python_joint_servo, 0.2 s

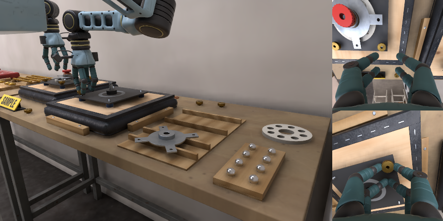R joints 64 12 -91 111 64 -93 23, 299 43 88, 0 0 -100, 26 97 0, 18, tips 18 -17 130, 19 17 131, -19 6 127, -19 -5 127. L joints 65 83 -76 133 -100 84 -40, 346 294 148, 0 0 -100, 0 -100 0, 36, tips 18 26 131, 19 -26 131, -19 -26 131, -19 26 131. Torso joints 738. Base. Camera -182 -669 255, 76 58 -30, 60 -80 -3
right.servo_j([1.118, 0.206, -1.591, 1.931, 1.112, -1.616, 0.406])
right.gripper.move(0.018)
right.move_thumb(0.018, -0.017, 0.130)
right.move_index(0.019, 0.017, 0.131)
right.move_middle(-0.019, 0.006, 0.127)
right.move_ring(-0.019, -0.005, 0.127)
left.servo_j([1.132, 1.448, -1.328, 2.315, -1.741, 1.469, -0.702])
left.gripper.move(0.036)
left.move_thumb(0.018, 0.026, 0.131)
left.move_index(0.019, -0.026, 0.131)
left.move_middle(-0.019, -0.026, 0.131)
left.move_ring(-0.019, 0.026, 0.131)
torso.move(0.738)
base.move(0.000, 0.000, 0.000)

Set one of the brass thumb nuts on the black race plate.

right.servo_j([1.056, 0.227, -1.551, 1.956, 1.065, -1.662, 0.772])
right.gripper.move(0.002)
right.move_thumb(0.018, 0.010, 0.116)
right.move_index(0.019, -0.024, 0.104)
right.move_middle(-0.019, -0.021, 0.108)
right.move_ring(-0.019, 0.021, 0.108)
left.move_ring(-0.019, 0.025, 0.131)
